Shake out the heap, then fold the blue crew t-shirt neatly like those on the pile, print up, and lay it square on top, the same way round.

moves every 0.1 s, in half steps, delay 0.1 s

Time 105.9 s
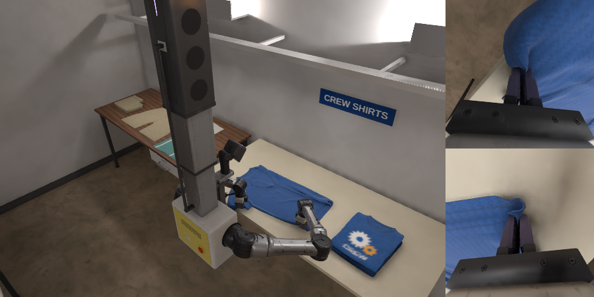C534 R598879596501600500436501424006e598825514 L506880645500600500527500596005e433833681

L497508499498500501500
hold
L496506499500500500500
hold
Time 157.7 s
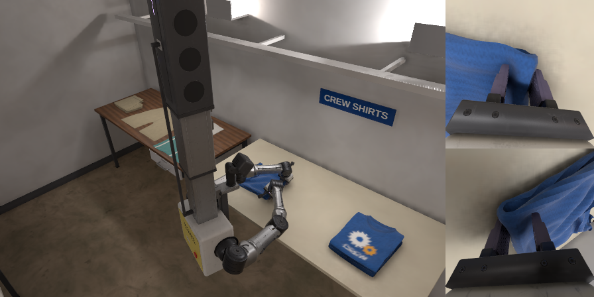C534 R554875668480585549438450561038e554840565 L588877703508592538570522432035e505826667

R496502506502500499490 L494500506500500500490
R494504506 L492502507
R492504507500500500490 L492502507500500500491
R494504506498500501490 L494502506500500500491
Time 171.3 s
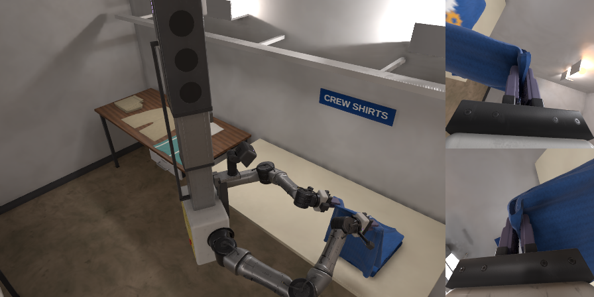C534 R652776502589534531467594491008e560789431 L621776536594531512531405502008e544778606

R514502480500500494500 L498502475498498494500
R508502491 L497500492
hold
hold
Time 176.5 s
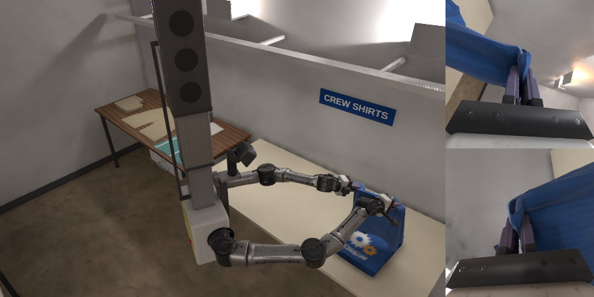C534 R688776533589531533471595489008e579784474 L655775566595528513528404504008e544780605

R523548517 L519546525
R508638497 L503636508
R502750493 L499750504
R494796487 L491794499e494656519
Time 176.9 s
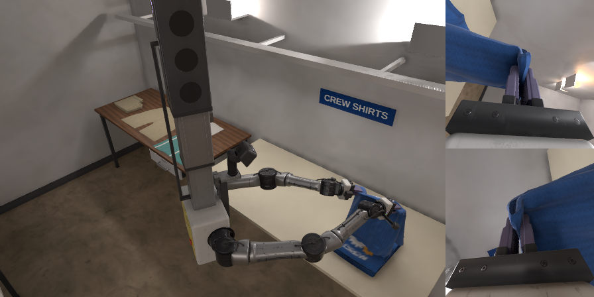C534 R693794537590531532471595489008e580789485 L660794571595528513527404504008e545787604

R479762482 L476760487e486632496
R480666479 L478664484
R495572485 L491574492
hold
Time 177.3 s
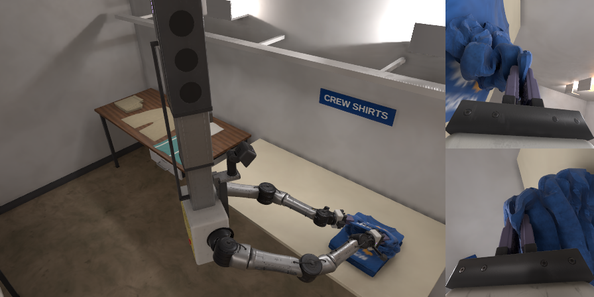C534 R689840535589531532471595489008e577817480 L656839568595527513527404504008e543814604

hold
hold
hold
R501500496
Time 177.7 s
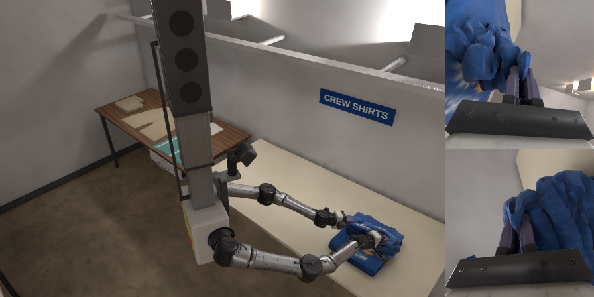C534 R689840535589531532471595489008e577818480 L657840568595528513527404504008e543815603

L499500504
hold
R503492497 L498492505
R502478495 L498478505
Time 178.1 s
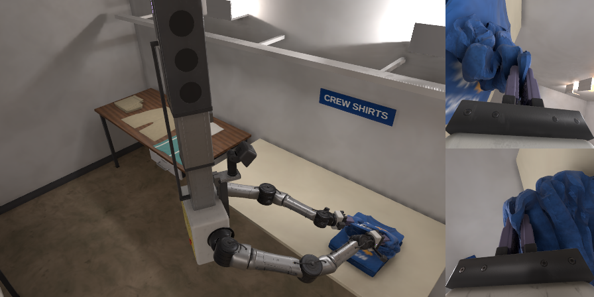C534 R689840535589531532471595490008e577818480 L657840568595528513527404504008e543815603

R502460495 L499462504
R502446495 L501450504
R502438495e506460485 L499440504
R502434495 L500434506
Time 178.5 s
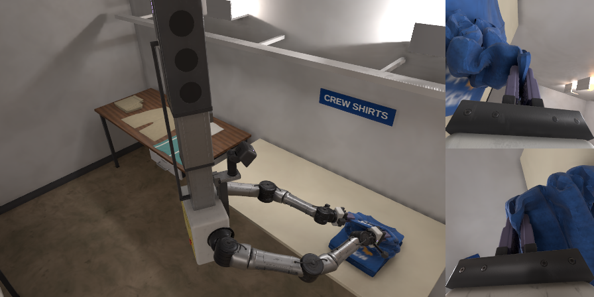C534 R689832535589531532471595490008e578815479 L657831568595528513527404504008e544812605

R503432497 L500432506
R503432497 L499432504
R501430496 L498432505
R501430496 L499432504
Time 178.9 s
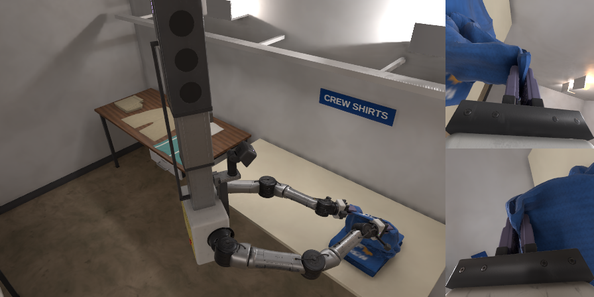C534 R689818535589531532471595489008e579806477 L657817568595528513527404504008e545805607

R502432495 L499432504e503454508
R502432495 L499430503e502454506
R502430495 L499430504
R502430495 L499430503
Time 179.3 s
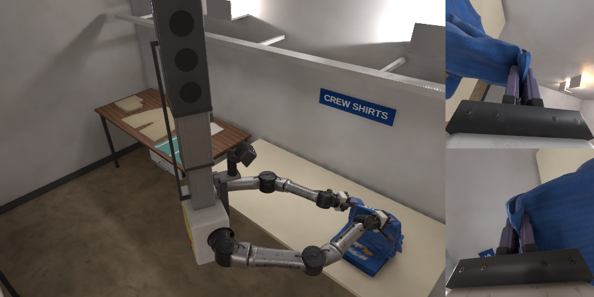C534 R689804535589531532471595489008e579799476 L657804568595528513527404504008e545797608

R503430497 L499430503
R503430497 L499430504
R502430495 L499430504
R502432495 L498430505
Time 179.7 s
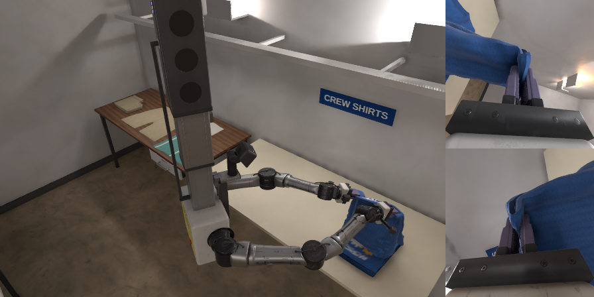C534 R690790535589531532471595489008e580792478 L657790568595528513528404504008e545789606

R501434497 L498434505
R501438497 L499436503
R502446495 L499446503
R502458495e498470511 L499456503
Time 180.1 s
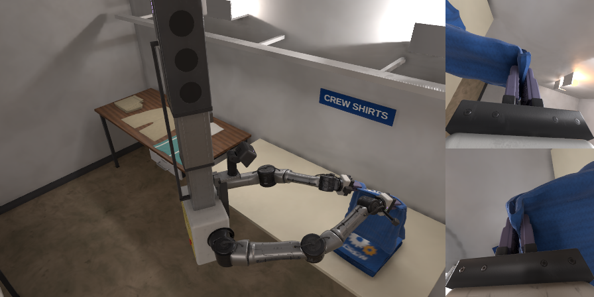C534 R689777535589531533471595489008e580785481 L657776568595528513528404504008e544782604

R501474496 L499472504
R501486496 L499484504
hold
hold
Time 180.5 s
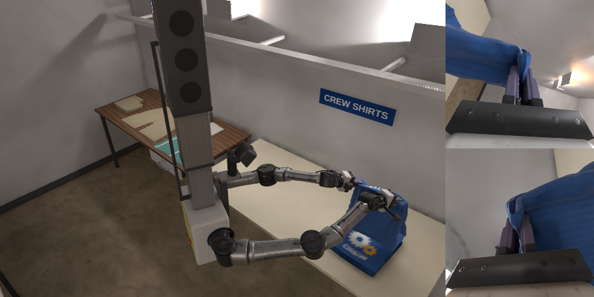C534 R689772535589531532471595489008e579781483 L657772568595528513528404504008e544779601

hold
hold
hold
hold
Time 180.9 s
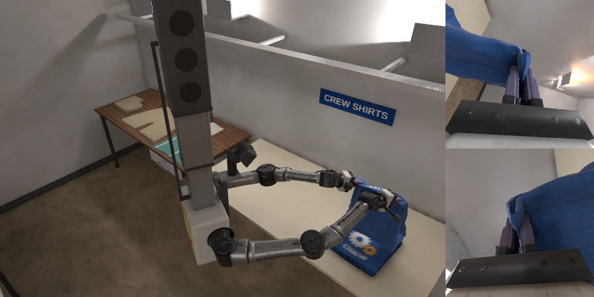C534 R689772535589531532471595489008e579781483 L657772568595528513528404504008e544778601

hold
hold
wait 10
R499500490 L493498498
R474500467 L468498475
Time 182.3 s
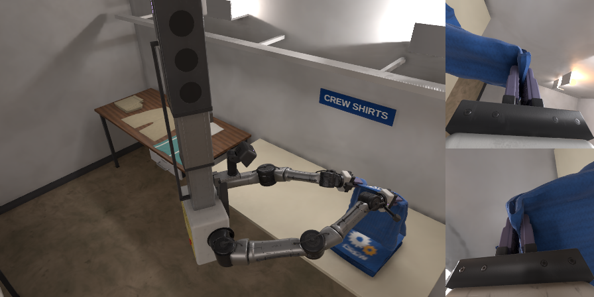C534 R689772535589531532471595489008e579781483 L657772568595528513528404504008e544778601

R444500441 L440500449e499496534
R426502422 L424500433e499494528
R424504420 L423500429e498492513
R411502408 L408500417e498490501
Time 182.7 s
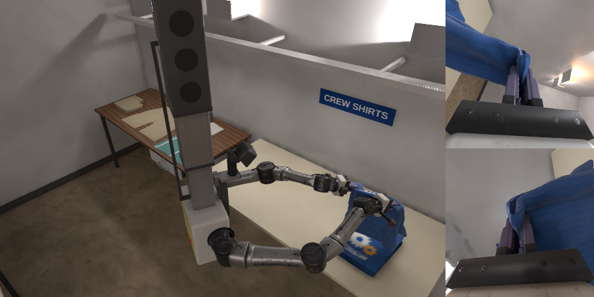C534 R682771528590530532471595490008e576783464 L649772561595528513527404503008e544778606

R384500383 L382498390
R363502361 L360498369
R371504371 L369500378
R423502425e435502423 L423500431
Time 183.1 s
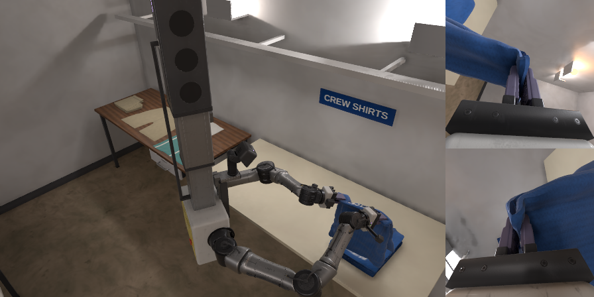C534 R661771508590530532472595490008e562787434 L627771541595527513527404503008e543776602

R477502476 L479498482
hold
L504498505
hold
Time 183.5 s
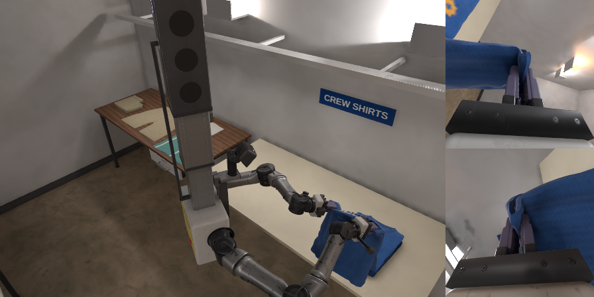C534 R647772495589531533471595489008e554788424 L614772528595528513527404504008e543775597

hold
hold
hold
hold
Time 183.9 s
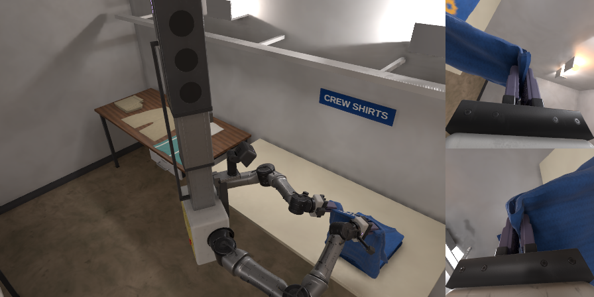C534 R647772495589531533471595489008e554788424 L614772528595528513528404504008e543775597

hold
hold
hold
hold
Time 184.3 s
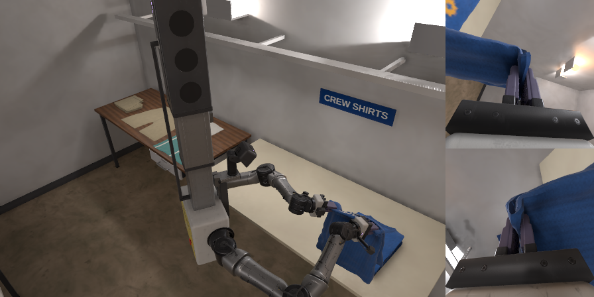C534 R647772495589531533471595489008e554788424 L614772528595528513528404504008e543775597

hold
hold
hold
hold
